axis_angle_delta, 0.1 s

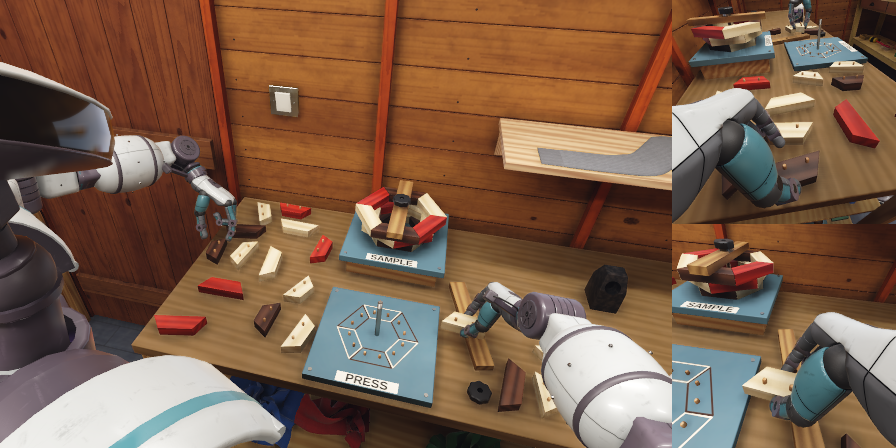R 714 -208 76, -13 44 -89, 96 29 0, 18, tips 21 31 153, 23 84 154, 9 56 79. L 577 507 57, -39 -24 -89, -54 84 0, 32, tips 22 -22 153, 22 -94 155, 9 -54 93. Base. Camera 3 -376 839, 63 49 -60, 62 -78 1

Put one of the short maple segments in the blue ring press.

right position: -1.7 1.4 0.2; rotation: 0.03 0.04 1.00 10.0; gripper: 0.3; thumb: 0.2 2.3 -0.7; index: 0.3 -2.4 -0.7; middle: 0.0 -0.1 0.1
left position: 0.0 0.0 0.0; gripper: 3.2; thumb: 0.0 0.0 0.0; index: 0.0 -0.1 0.0; middle: 0.1 0.0 0.0
base: 0.0 0.0 0.0
